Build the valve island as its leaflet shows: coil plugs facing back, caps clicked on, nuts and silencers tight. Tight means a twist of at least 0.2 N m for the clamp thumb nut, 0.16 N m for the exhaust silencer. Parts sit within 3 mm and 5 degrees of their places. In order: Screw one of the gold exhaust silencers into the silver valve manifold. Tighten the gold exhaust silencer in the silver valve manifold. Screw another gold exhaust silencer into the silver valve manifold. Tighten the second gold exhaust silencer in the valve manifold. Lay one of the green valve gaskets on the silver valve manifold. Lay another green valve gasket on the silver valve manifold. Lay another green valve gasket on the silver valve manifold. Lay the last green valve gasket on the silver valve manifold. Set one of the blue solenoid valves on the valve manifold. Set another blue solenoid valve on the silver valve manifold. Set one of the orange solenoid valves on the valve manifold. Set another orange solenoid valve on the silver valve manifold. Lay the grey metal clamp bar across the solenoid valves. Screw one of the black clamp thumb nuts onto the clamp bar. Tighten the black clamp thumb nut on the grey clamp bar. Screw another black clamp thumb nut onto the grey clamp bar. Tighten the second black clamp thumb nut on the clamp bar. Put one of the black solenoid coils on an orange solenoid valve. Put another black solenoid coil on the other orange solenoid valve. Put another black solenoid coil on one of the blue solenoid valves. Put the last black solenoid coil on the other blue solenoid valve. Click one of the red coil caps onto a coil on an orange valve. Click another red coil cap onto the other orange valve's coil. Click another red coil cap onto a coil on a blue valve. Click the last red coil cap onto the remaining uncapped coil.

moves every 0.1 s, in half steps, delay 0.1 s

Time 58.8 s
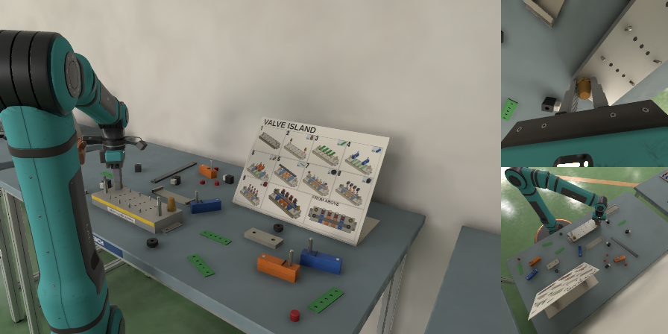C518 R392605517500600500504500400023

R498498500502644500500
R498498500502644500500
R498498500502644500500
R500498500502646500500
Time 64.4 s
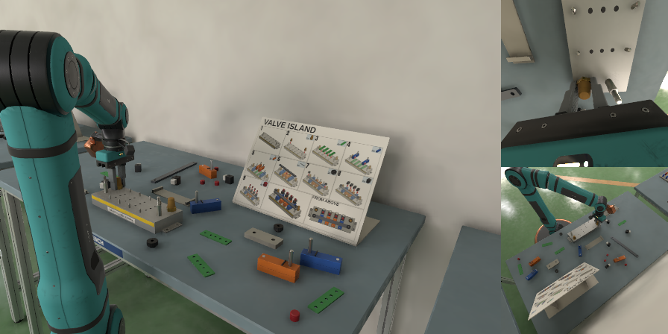C518 R392606517500600500440500420023

R500498498500624500500
R500498498500626500500
R500498498500626500500
R500498498500624500500
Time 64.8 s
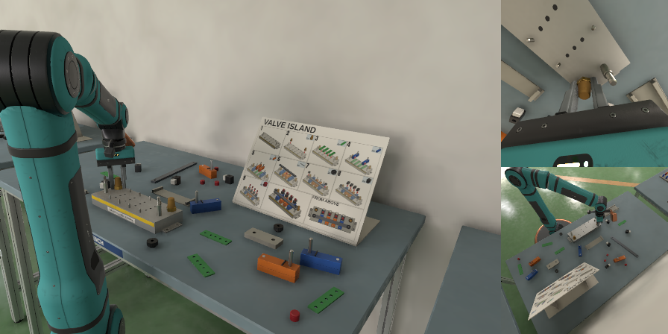C518 R392606517500600500403500477023

R500498498500614500500
R500498498500602500500
R500498498500590500500
R500498498500582500500
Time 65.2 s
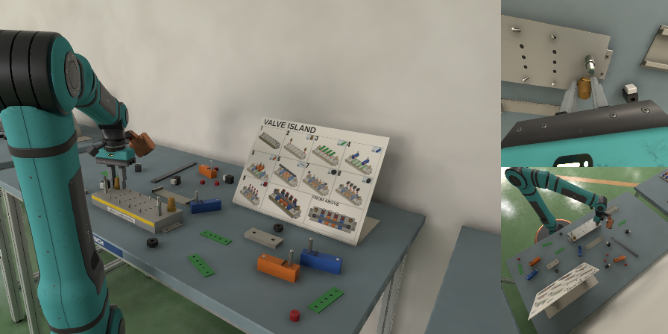C518 R392606517500600500407500536023

R500498498500576500500
R500498498500574500500
R500498498502572500500
R500498498502572500500
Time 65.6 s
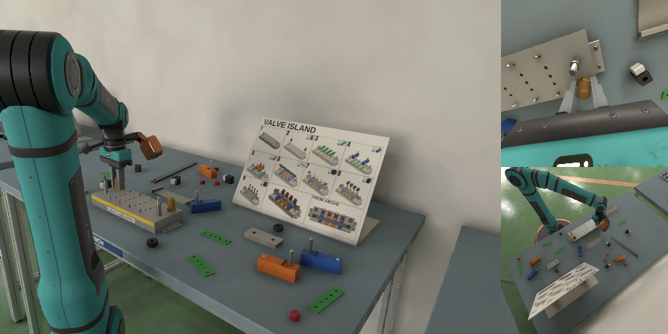C518 R392606517500600500430500571023

R500498500502572500500
R500498500500572500500
R500498500500560502500
R500498498500486500500
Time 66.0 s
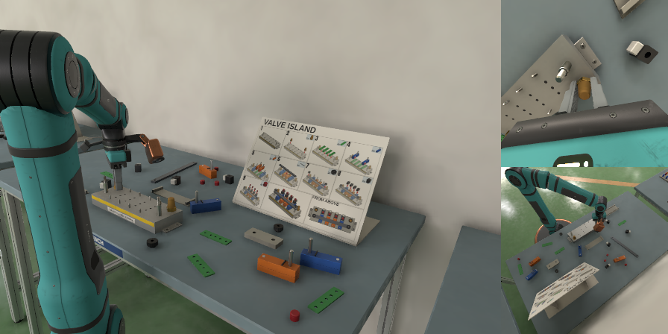C518 R392606517500600500461500592024

hold
hold
hold
hold
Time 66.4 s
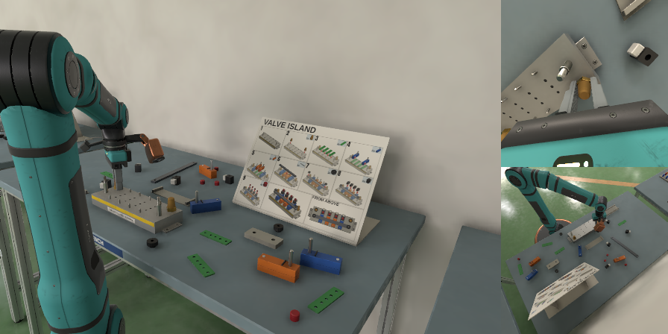C518 R392606517500600500449500586023

R500496498500498500510
R500492498
R500482498
R498466498
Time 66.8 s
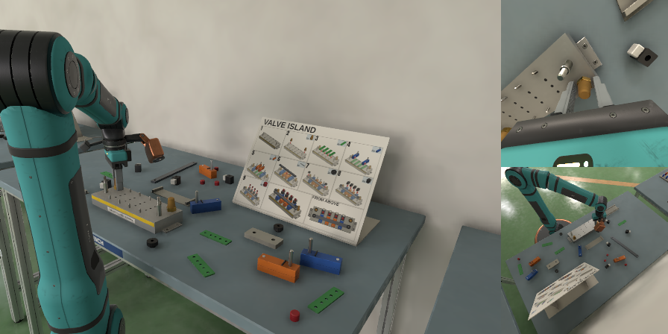C518 R392605517500600500449500586033

R498444498
R498428498
R498434502502502500500
R494454509500506500500
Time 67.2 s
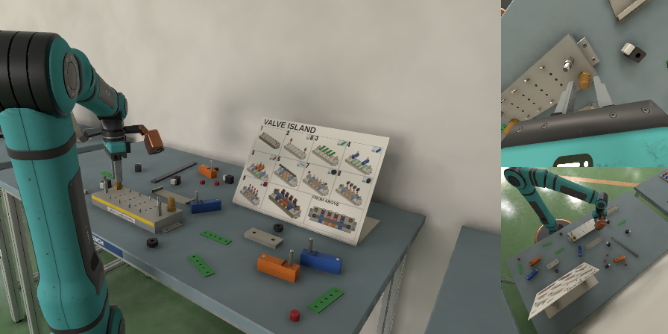C518 R392596517500600500449500586033

R484476530500518500500
R472490554500534500500
R454496585500554500500
R439498609500570500500
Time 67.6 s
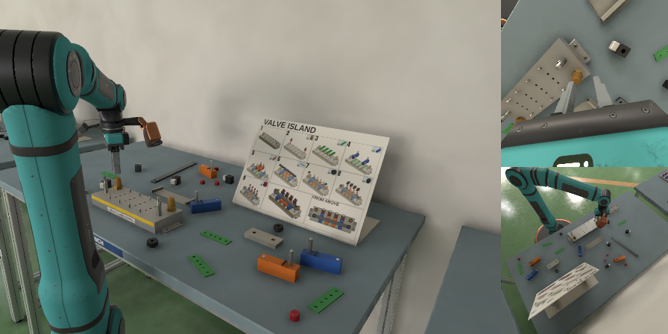C518 R389593524501600500463500593033

R431498624500580502500
R429498631502584502507
R427498633502586500500
R427498631502588500500
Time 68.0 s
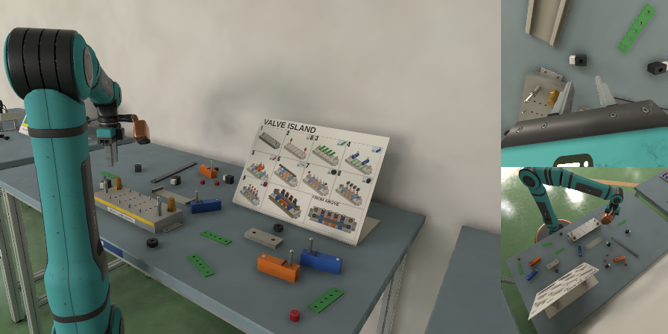C518 R378593545500600500507500600040

R430498625500586500500
R436498616500580502500
R450502595502564502500
R462512572502548502500
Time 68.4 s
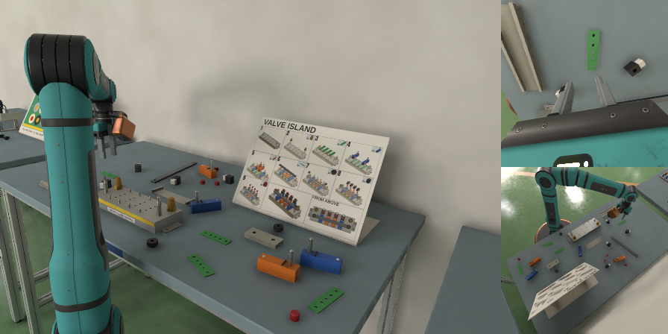C518 R367593565501600500550500587040

R476534542502530500500
R488554522
R494566509
R500562502
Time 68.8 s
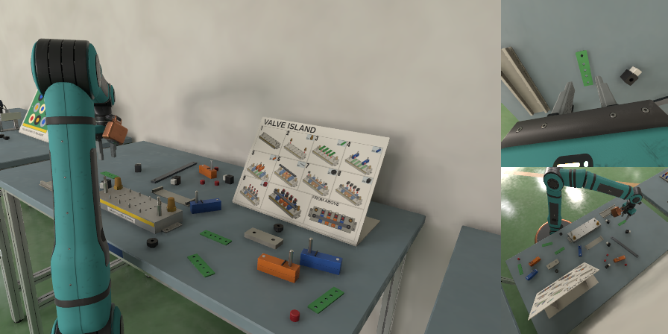C518 R364600571501600500561499579040

R500546498
R500528498
R501512496
hold
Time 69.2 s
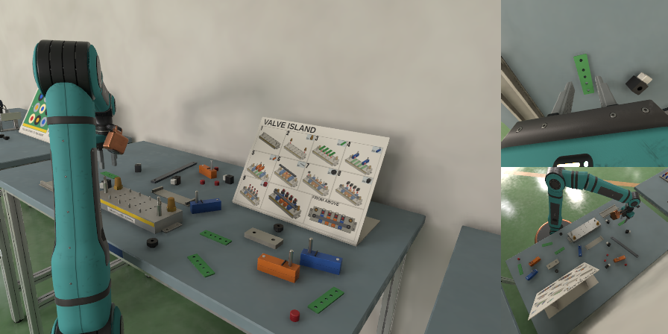C518 R364607571501600500561499579040

hold
R502498498500502500500
hold
hold
R500496498
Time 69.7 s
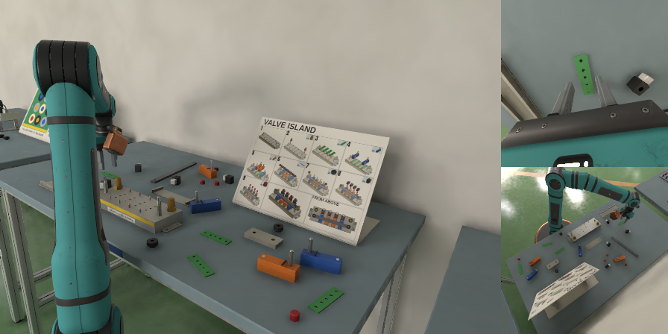C518 R364607571501600500562500579040

R500500498
R502510498500500502500
R502522498
R502536498
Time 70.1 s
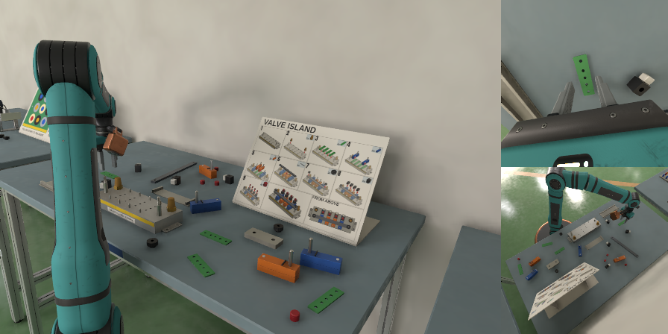C518 R364609571500600500562500579040

R502536498
R501530496
R500516498
R500506498
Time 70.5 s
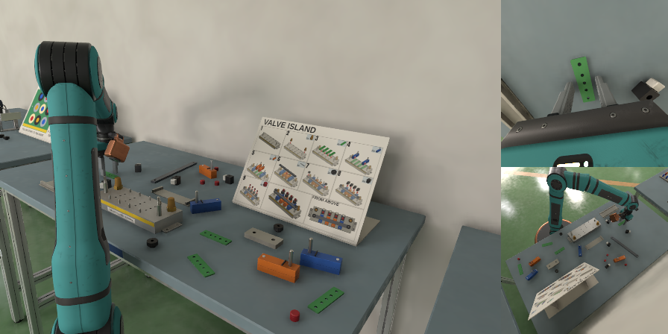C518 R364614571500600500562500579040

hold
R500498498500500500473
hold
hold
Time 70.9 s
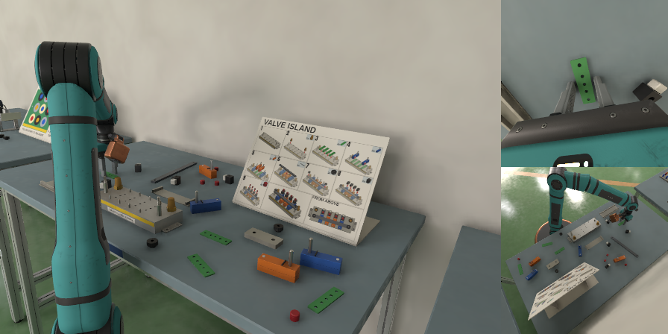C518 R364615571500600500562500579025

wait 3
R503486496
R503468494
R509432485502492500500
R515400472502482500500
